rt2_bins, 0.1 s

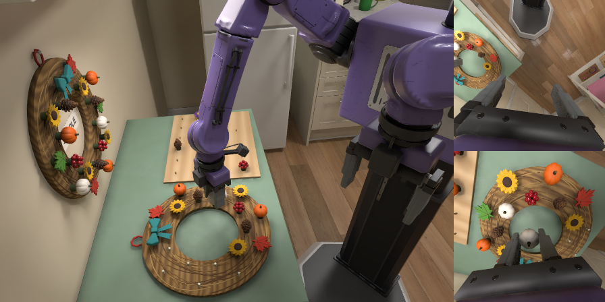R 447 -301 118, 0 0 -100, 11 99 0, 38. L 383 55 362, 0 0 -100, 0 100 0, 94. Base. Camera 769 146 738, -49 -59 -64, -74 67 -5

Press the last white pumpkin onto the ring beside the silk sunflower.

0 136 146 127 127 128 133 180 128 128 128 128 128 128 0 128 128 128
